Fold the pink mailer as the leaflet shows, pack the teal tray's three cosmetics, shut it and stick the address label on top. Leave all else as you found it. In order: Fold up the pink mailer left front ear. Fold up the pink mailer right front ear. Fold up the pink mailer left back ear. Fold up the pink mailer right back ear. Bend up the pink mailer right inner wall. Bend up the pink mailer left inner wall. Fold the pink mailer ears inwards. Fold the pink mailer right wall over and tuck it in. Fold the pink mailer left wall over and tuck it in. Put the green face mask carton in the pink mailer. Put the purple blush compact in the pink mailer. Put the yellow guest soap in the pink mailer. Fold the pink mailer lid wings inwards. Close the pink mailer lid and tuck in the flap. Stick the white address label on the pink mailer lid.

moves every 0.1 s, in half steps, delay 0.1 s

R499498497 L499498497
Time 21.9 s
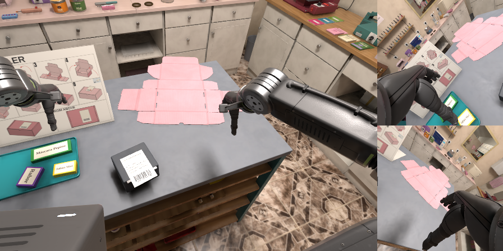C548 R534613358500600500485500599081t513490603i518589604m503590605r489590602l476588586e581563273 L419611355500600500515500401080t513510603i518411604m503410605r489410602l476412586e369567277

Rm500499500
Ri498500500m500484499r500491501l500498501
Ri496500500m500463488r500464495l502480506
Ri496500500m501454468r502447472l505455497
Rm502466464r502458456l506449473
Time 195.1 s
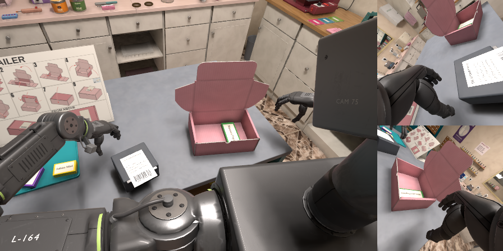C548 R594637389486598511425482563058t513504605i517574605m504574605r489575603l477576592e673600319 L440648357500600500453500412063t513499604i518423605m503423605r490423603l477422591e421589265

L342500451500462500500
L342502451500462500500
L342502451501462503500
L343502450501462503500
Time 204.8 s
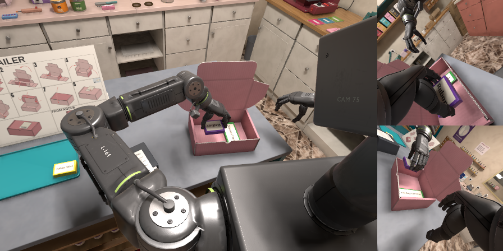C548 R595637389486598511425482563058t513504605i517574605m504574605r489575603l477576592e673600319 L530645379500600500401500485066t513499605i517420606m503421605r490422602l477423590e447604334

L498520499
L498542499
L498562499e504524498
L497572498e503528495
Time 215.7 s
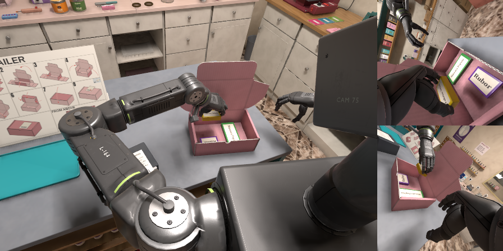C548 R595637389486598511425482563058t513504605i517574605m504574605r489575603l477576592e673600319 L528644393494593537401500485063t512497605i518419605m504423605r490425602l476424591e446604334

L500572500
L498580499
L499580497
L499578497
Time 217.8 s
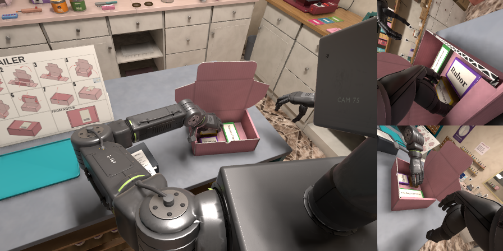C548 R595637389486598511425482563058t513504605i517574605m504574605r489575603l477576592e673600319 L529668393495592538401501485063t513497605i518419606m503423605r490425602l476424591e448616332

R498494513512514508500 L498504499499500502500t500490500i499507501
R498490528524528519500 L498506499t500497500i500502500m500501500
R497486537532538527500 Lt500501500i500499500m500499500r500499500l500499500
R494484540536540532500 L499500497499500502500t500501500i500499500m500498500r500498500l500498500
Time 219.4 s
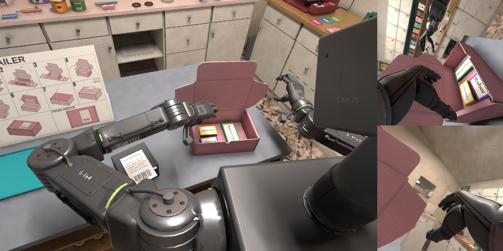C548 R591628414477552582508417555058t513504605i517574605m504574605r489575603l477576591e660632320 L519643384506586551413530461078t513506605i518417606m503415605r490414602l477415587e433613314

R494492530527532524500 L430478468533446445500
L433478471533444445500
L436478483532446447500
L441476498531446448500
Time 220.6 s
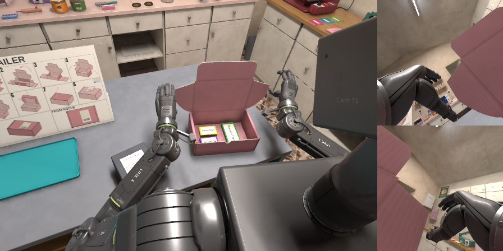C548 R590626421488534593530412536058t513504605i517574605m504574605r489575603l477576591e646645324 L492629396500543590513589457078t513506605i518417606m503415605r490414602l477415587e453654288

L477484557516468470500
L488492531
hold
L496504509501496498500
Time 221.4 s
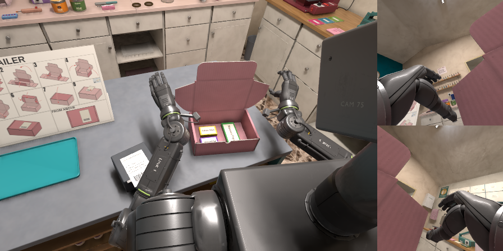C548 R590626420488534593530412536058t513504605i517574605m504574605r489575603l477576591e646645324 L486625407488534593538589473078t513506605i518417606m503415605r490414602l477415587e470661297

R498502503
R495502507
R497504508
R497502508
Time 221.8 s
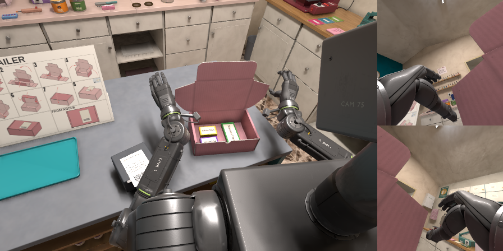C548 R590626420488534593530412536058t513504605i517574605m504574605r489575603l477576591e646645324 L487625407487534593538589473078t513506605i518417606m503415605r490414602l477415587e470661297

hold
hold
hold
hold
R498504503 L499506504
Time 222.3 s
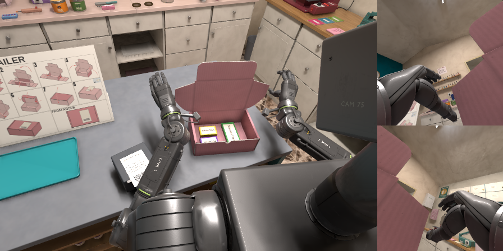C548 R590626421488534593530412536058t513504605i517574605m504574605r489575603l477576591e645645324 L487625407488534593538589473078t513506605i518417606m503415605r490414602l477415587e470661297

Re499490497 Le502490494
Re497482493 Le505482489
R499502502e497474491 Le507472486
Re495470487 Le510466482
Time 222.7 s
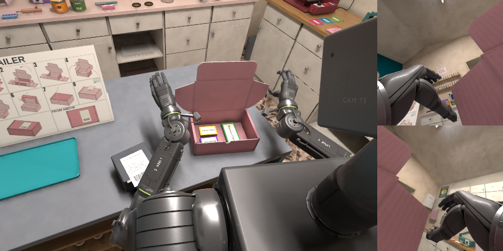C548 R590627421488534593530412536058t513504605i517574605m504574605r489575603l477576591e645644324 L487626407488534593538588473078t513506605i518417606m503415605r490414602l477415587e470660297

Re493466485 Le511460481
Re492462487 Le511456481
Re491462489 Le511456484
Re491462492 Le509456487
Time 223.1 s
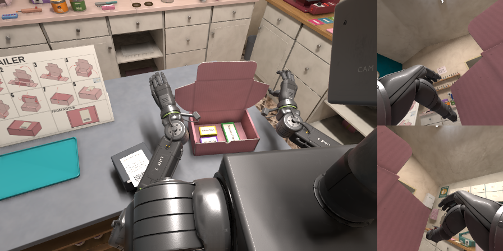C548 R590627421488534593530412536058t513504605i517574605m504574605r489575603l477576591e645639322 L486626408488534593538589473078t513506605i518417606m503415605r490414602l477415587e472654294

Re490466493 Le508460488
R500498500e492470494 Le506464492
R499496497e493478495 L499498497
Re497486498
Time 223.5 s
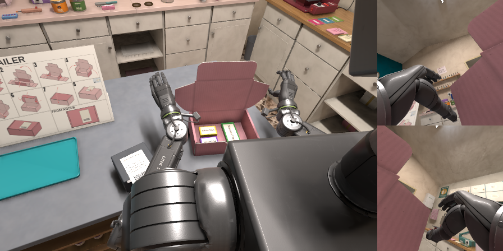C548 R590627422488534593530412536058t513504605i517574605m504574605r489575603l477576591e643633320 L487626408488534593538588473078t513506605i518417606m503415605r490414602l477415587e473647291

hold
hold
hold
hold
Re485514487
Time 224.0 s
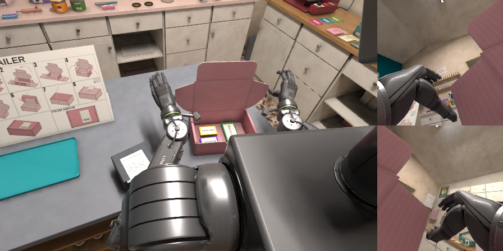C548 R590627421488534593530412536058t513504605i517574605m504574605r489575603l477576591e643631320 L487626407488534593538588473078t513506605i518417606m503415605r490414602l477415587e473645291

Re468532473
Re452546460
R499500497e441552455
Re449540462
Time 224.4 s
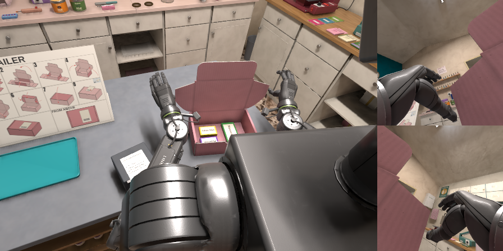C548 R590626422488534593530412536058t513504605i517574605m504574605r489575603l477576591e639635316 L487626407488534593538588473078t513506605i518417606m503415605r490414602l477415587e473645291

hold
hold
hold
hold
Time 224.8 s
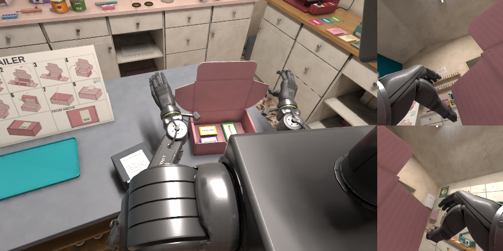C548 R589626421488534593530412536058t513504605i517574605m504574605r489575603l477576591e633640312 L486626407488534593538588473078t513506605i518417606m503415605r490414602l477415587e473645291

R496498499 L504500501t500499500i500498499m500501500r500502500
R488498499 L507500505t500493500i500503499m500507500r500508500l500504502
R488498499498500499500 Lt500490500i500508499m500510500r500505500l500508504
Lt500496500m500504500r500505500
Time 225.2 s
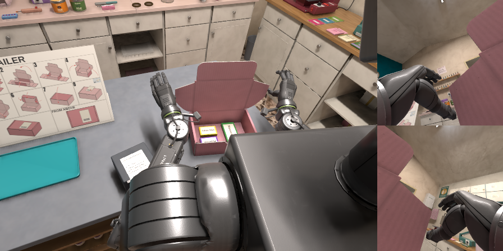C548 R589627422488534593530412536058t513504605i517574605m504574605r489575603l477576591e632640312 L487626408488534593538588473070t513502605i518419606m503419605r490420602l477417588e474645291

R494500498 L506498499t500497500i500502500m500504500r500505500l500503501
R492500497 L508498498m500501500r500504500l500502501
R488498496 L513498499501502498500t500493500i500503500m500502500
R486498495 L513498499t500501500i500499500m500500499
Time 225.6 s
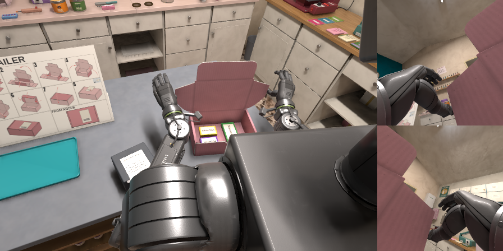C548 R587627422488535593530412537058t513504605i517574605m504574605r489575603l477576591e631640312 L488626408488534593538588473061t513497605i518423606m503424606r490424602l477424591e475645292

R488498492 L512498494t500496500i500501500m500502500
R493498485 L509498487500500500500t500501500m500501500
R496498478 L509498480t501496500i500503500m500501500
R496498471 L511498474t501502500i500501500
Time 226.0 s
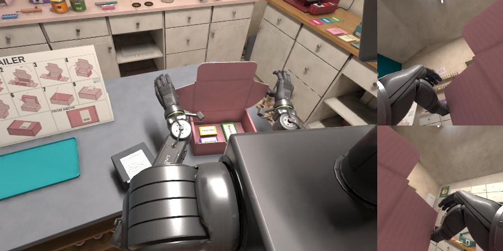C548 R586627421488535593530412537057t511505604i517574605m504574605r489575603l477576591e630641312 L490626408488534593538588472056t511494605i518425606m503425605r490425602l477424591e475645291

R493496468 L513498470t502503500
R491496467t503498500 L516498470t503505499
R487498466t505498500 L520498470t505504499
R482498463t507497500 L524498468
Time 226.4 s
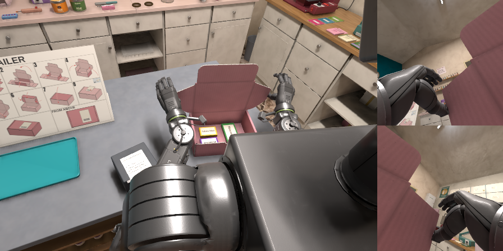C548 R585627416488535593529412537056t508506604i517574605m504574605r489575603l477576591e631641309 L492626403488534593538588472055t508494604i518426606m503426605r490425602l477424591e476646288

R475498459t509497500 L533498467t508505500
R467498456t510497500 L540498467
R459498457502496501500t511496500 L549498468501506498500t510506500
R454500461502490501500t509496500 L553500473501512498500t509506500
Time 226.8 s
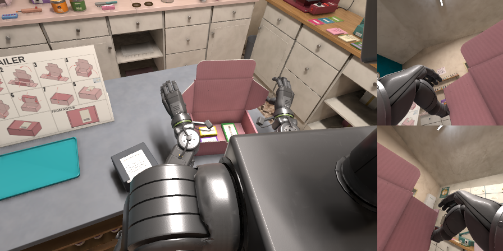C548 R582626409488535593529412537056t511506604i517574605m504574605r489575603l477576591e631643305 L497626398488534593537588472056t511494604i518426606m503426605r490425602l477424591e478647284

R446500465502480501500t507495500 L559500478501522498500t507506500
R444500471498472503500e514496500 L561502486498528496500e486498495
R457500488482468512500e530486513 L541500497484532484500e471494507
R479498505465466519500t501498500e546472532 L519498508471532472500t501501500e452486523
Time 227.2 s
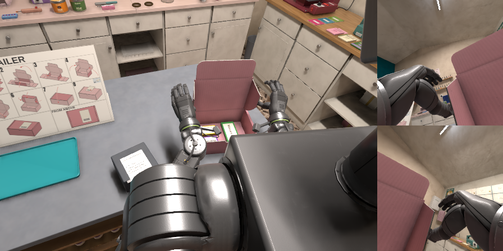C548 R573626404477535591525412540059t517502604i517574605m504574605r489575603l477576591e631643303 L506626395500535594535588467061t517499604i518426606m503426605r490425602l477424591e478647282

R494496515451466525500t500499500e562458548 L501496516459534464500t501500500
R499496519445466527500t499500500e572442562 L496496519454534461500t500499500
R499498519443464526500 L495498518451536461500
R497500518444462522500t501501500 L496500519452540464500t501498500
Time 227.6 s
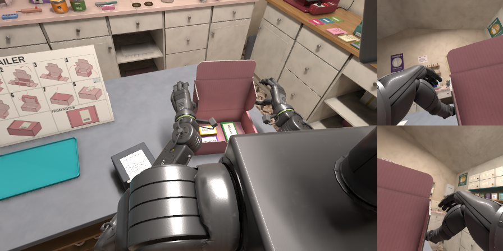C548 R571627407455552573526430566060t514502604i517574605m504574605r489575603l477576591e639638309 L508627398525552582542570443060t514499604i518426606m503425605r490425602l477424591e468644287

R496502517446456518500 L500502517453544470500t501498501
R493502514451452515500t502501500 L504502515457550475500
R488502511456446511500 L508504513459556479500t502499501
R484502509461442507500 L509502511464558482500t502499500
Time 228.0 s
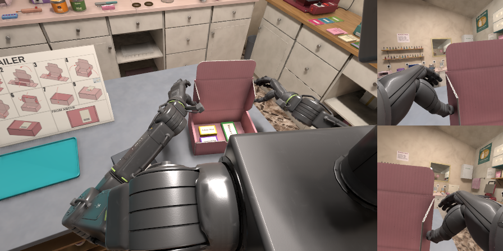C548 R569629409435564542512455588058t513504604i517574605m504574605r489575603l477576591e651623321 L509628400552564557534546418058t512496605i518426606m503425605r490425602l477424591e452633297

R488500506469448506500t502500501 L508502510470550487500
R491500506475456505500 L504500508476542488500
R493500503479464505500 L505500506482536490500
R497500505482470505500 L504500505484532491500e470412547
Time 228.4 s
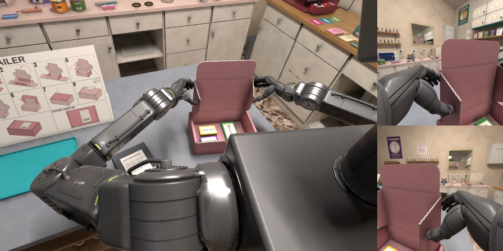C548 R566630409426567509486471595058t513504605i517574605m504574605r489575603l477576591e658604332 L512629401569566528511529405058t513496605i518426606m503425605r490425602l477424591e439616306

R501498506
R504496505494492501500 L498498503
R502496501t502501499
hold
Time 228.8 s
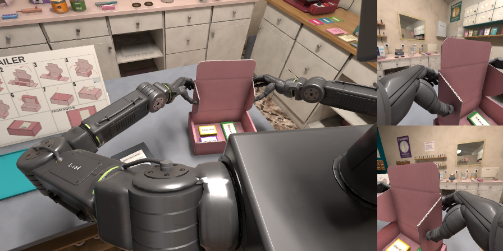C548 R566630409425566498476476594059t513503605i517574605m504574605r489575603l477576591e658591339 L512629402574565517501524403058t513496605i518426606m503425605r490425602l477424591e436605311

Rt501502499
hold
Rt501502500
R497500498t500508501i500496500m500495501r500496500l500495500 Lt500496500i500503500m500505500r500505500l500505500
R494500498501500503500l500495500 L502500497501498498500
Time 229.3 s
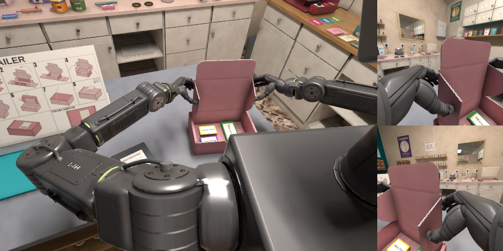C548 R566629409425566497476477594058t513504604i517574605m504574605r489575603l477575592e658590340 L512629402574565516501523403057t513496605i518426606m503426605r490425602l477424591e435604311

R490500500i500496500m500495500r500496500l499497500 L504500501499498497500t500496500i500503500m500505500r500505500l500505500
R489500502499500504500i500496500m500495500r500496500l499501499 L506500502501498496500t500496500i500503500m500505500r500505500l500505500
R489500502t501504500i501500500m500494500r500495500l499502498 L507500505t500496500i500504500m500505500r500505500l500506500
R491500503499500504500m500495500r500495500l499503498 L508500506501500496500t501496500m500505500r500505500l500505500
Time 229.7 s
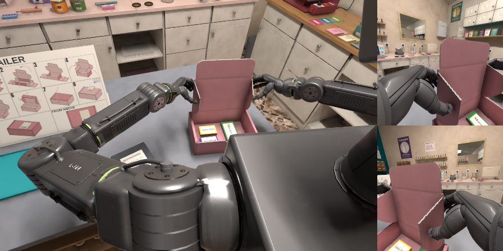C548 R564630410424565497476476594047t512509605i517570605m504567606r489569603l478568593e658591340 L513629402575564517502523403050t512493605i518430606m503433605r490432602l477432592e436605311

R491500503i500501500m500494500r500495500l499506498 L509500504t501495500i500498500m500505500r500505500l500506500
R489500502499500504500t501504500m500500499r500494500 L509500504502500497500m500505500r500505500l500506500
R489500502r500494500 L509500504502500497500t501495500m500499500r500505500l500505500
R489500502499500504500r500494499 L509500504501500496500t501495500m500499500r500505500l500505500
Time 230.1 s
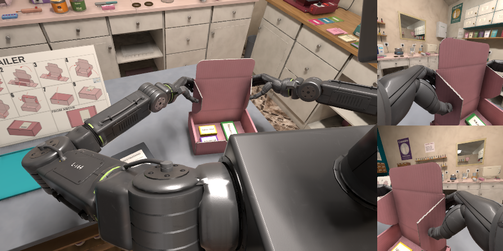C548 R563630411422563496476476594045t512510605i517571605m504564605r489562603l476575591e656591341 L514629403576563517502524403046t512492604i518429606m503437605r490438602l477439592e437606312

R489500502t501505500r500494500 L509500504501500496500t501494500i500499500r500505500l500505500
R489500502501500506500r500499500 L511500505t501494500r500502500l500505500
R489500502 L510500507502500497500r500499500l500505500
R489500502t501509499i500495500m500498500r500504499l500498501 L508500506502500497500t501494500i500498500l500505500
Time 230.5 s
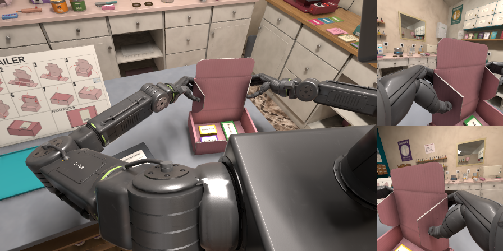C548 R561630411421561496477476594043t512512605i517571605m504565605r489559603l476575591e655593342 L516629404577561517502524403044t512489605i518428606m503436605r490442602l477446592e438607313

R489502502501500503500t501507499i500496500 L508500506501500496500t501492499i500502499m500502499r500495500l500495501
R489502502501500503500t501507499i500495500m500497500r500501500 L509500504501500496500i500503500l500487500
R489502502499500504500t501507499i500496500m500497500l501500500 L509500504t502492499i500505500m500503500r500498500l501489500
R489500502i500496500m500497500 L509500504502500497500t502493499i500504500m500504500r500501500l501495499
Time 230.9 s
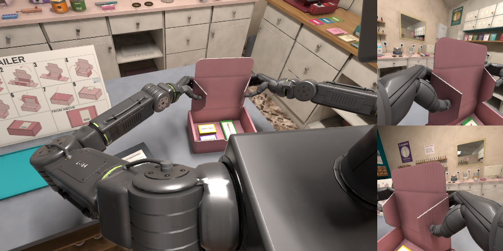C548 R560630412420560496477476594037t512516604i517567605m504563605r489561602l477573592e654594343 L517630406579559517503525403039t511485604i518429605m503437605r490437602l476439592e439607314

R489500502499500504500t501507499r500499500l500501500 L511500505502500497500t502493499m500504500
R489500502502500504500t501507499i500497500m500497500r500499500 L511500505501500496500t502493500i500503500m500504500l500502500
R490500500t501507499l500501500 Lr500501500
Ri500497499r500499500 Lt501494500i500503500m500504500l500502500
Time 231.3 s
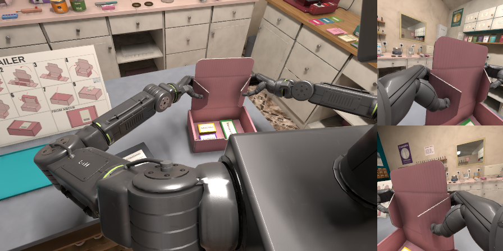C548 R558630413419558496478475594031t512518604i517564605m504560605r489560602l477575592e653596343 L518630407580558518503525403032t512481604i518433605m503440605r490438602l477438592e440608315

Rt501507499i500497499m500498499r500499500 L504498498t501493499i500503500m500504499r500501500l500503500
R498498496500500500500t501508499i501496500m500497500r500498500 Lt502493498i500503499m500505499r500501500l500503500
Rt501509499 Lt502491498i500504499r500502500l500503500
Rt501509498i500495499m500496499r500498500 Lt502491498m501505499
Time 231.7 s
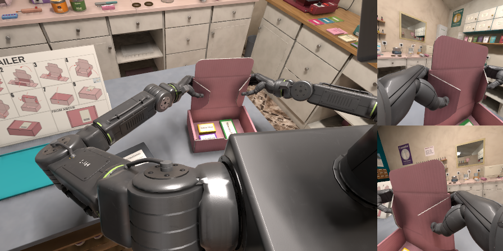C548 R558630413418558496478475594026t512521604i518562605m504558605r489559602l477575592e652597343 L519630407580557518503525403025t512478604i517437605m503443605r490439602l477441592e440608316

Rt501510498i500494499m500495499r500498499 Lt501491498i500503500m501505499r500502500
Rt501510498i500493499m500494499 Lt501491498i500503500m501506499l500501500
Rt500510498i500493499m500495499r500498500 Lt500491498i500504500r500502499
Rt500510497i500493498m500494498r500499500 Lt500491497i500504499m500506498r500502499l500502500
